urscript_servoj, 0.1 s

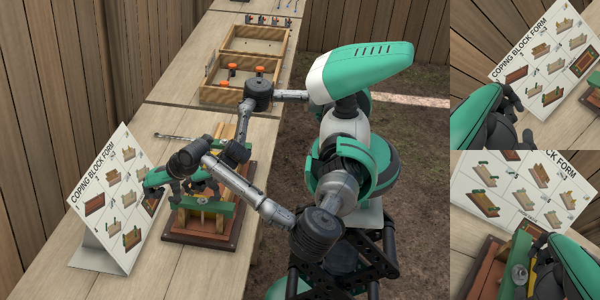R joints 102 -8 -93 86 59 -96 103, 441 174 139, 0 0 -100, 98 -18 0, 32, tips 15 14 108, 16 79 109, 6 43 74, -10 40 66, -21 39 59. L joints 141 81 -113 103 96 -72 8, 498 370 282, 0 0 -100, -97 25 0, 17, tips 16 -24 107, 17 -69 107, 6 -43 74, -10 -40 66, -22 -39 60. Torso joints 249. Base. Camera 156 1352 1148, 15 -81 -56, -98 -20 3
servoj([1.7723, -0.1417, -1.6185, 1.5016, 1.0287, -1.6782, 1.7995]) # right
rq_move(170) # right
set_thumb([0.015, 0.014, 0.108]) # right
set_index([0.016, 0.079, 0.109]) # right
set_middle([0.006, 0.043, 0.074]) # right
set_ring([-0.010, 0.040, 0.066]) # right
set_little([-0.021, 0.039, 0.059]) # right
servoj([2.4563, 1.4133, -1.9749, 1.8064, 1.6798, -1.2518, 0.1436]) # left
rq_move(210) # left
set_thumb([0.016, -0.024, 0.107]) # left
set_index([0.017, -0.069, 0.107]) # left
set_middle([0.006, -0.043, 0.074]) # left
set_ring([-0.010, -0.040, 0.066]) # left
set_little([-0.022, -0.039, 0.060]) # left
set_torso([0.249])
set_base([0.000, 0.000, 0.0000])

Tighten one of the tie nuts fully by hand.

servoj([1.8108, -0.0668, -1.5625, 1.5750, 1.0590, -1.7143, 1.7604]) # right
set_index([0.016, 0.080, 0.109]) # right
servoj([2.4563, 1.4114, -1.9749, 1.8075, 1.6790, -1.2518, 0.1463]) # left
rq_move(209) # left
set_index([0.017, -0.069, 0.108]) # left
set_ring([-0.010, -0.041, 0.065]) # left
set_little([-0.021, -0.039, 0.060]) # left
set_base([0.000, 0.000, 0.0002])
